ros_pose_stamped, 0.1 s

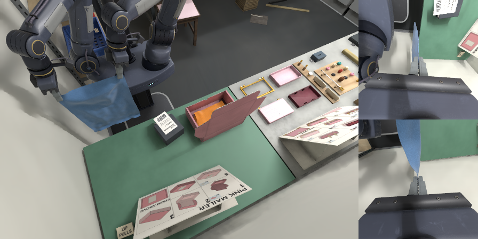R 291 -321 1174, 9 -20 -98, 100 1 9, 2. L 292 -75 1177, 11 -29 -95, 99 4 11, 2. Base. Camera 855 -50 1754, -42 17 -89, 42 91 -3
right_pose: {position: {x: 0.2907, y: -0.3210, z: 1.1743}, orientation: {x: 0.702, y: 0.704, z: -0.037, w: 0.104}}
right_gripper: {position: 0.0018}
left_pose: {position: {x: 0.2916, y: -0.0752, z: 1.1768}, orientation: {x: 0.691, y: 0.705, z: -0.066, w: 0.146}}
left_gripper: {position: 0.0017}
base: {forward: 0.0000, left: 0.0000, turn_left: 0.000}

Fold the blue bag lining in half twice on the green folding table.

right_pose: {position: {x: 0.2866, y: -0.3220, z: 1.1363}, orientation: {x: 0.702, y: 0.704, z: -0.038, w: 0.103}}
right_gripper: {position: 0.0024}
left_pose: {position: {x: 0.2890, y: -0.0749, z: 1.1387}, orientation: {x: 0.691, y: 0.705, z: -0.066, w: 0.145}}
left_gripper: {position: 0.0004}
